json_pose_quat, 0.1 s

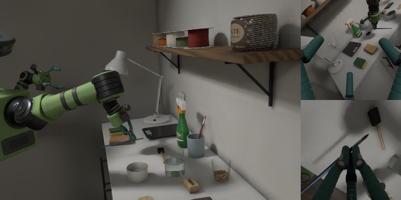R 428 -360 82, 30 -31 -90, 61 -66 43, 8. L 462 121 324, 13 -99 -7, -98 -11 -16, 102. Camera -484 -1079 513, 81 54 -22, 54 -84 -7
{"right": {"position": [0.428, -0.360, 0.082], "rotation": [0.203, 0.908, 0.357, 0.088], "gripper": 0.008}, "left": {"position": [0.462, 0.121, 0.324], "rotation": [0.409, 0.509, -0.525, 0.546], "gripper": 0.102}}

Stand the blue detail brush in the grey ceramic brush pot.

{"right": {"position": [0.440, -0.398, 0.130], "rotation": [0.272, 0.903, 0.311, 0.121], "gripper": 0.000}, "left": {"position": [0.461, 0.121, 0.324]}}
